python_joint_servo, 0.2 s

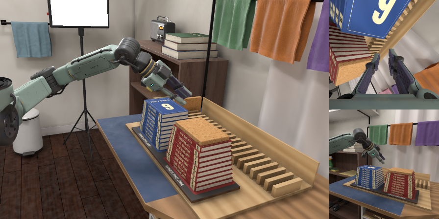R joints -68 89 64 118 -74 -70 11, 802 29 222, 74 -24 -63, 63 55 54, 23. Torso joints 601. Base. Camera 339 -748 526, 42 83 -36, 90 -43 5
arm.servo_j([-1.190, 1.553, 1.120, 2.056, -1.291, -1.218, 0.189])
arm.gripper.move(0.023)
torso.move(0.601)
base.move(0.000, 0.000, 0.000)

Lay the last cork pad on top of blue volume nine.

arm.servo_j([-1.184, 1.542, 1.124, 1.937, -1.286, -1.245, 0.140])
